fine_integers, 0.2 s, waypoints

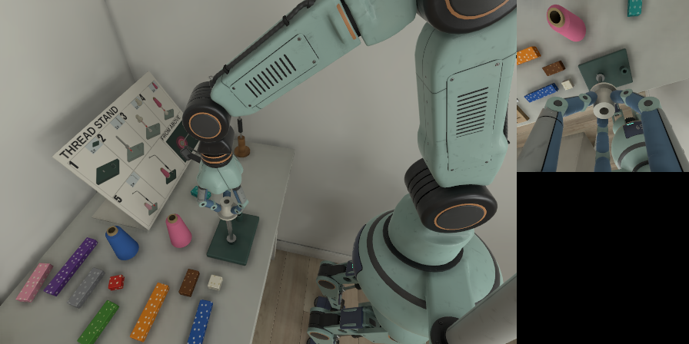R 403 107 174, 0 0 -100, -69 -73 0, 27, tips 0 -18 146, 18 11 146, -21 12 146. Base. Camera 209 419 668, 23 -64 -73, -94 -33 -1
40257,10687,17426,29152,-11602,-7,2654,0,-1814,14613,1832,1066,14623,-2138,1190,14630,0,0,0

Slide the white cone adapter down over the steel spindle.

39693,11490,17317,29178,-11608,-115,1211,0,-825,14171,470,346,13979,-700,379,13973,-8,-12,0
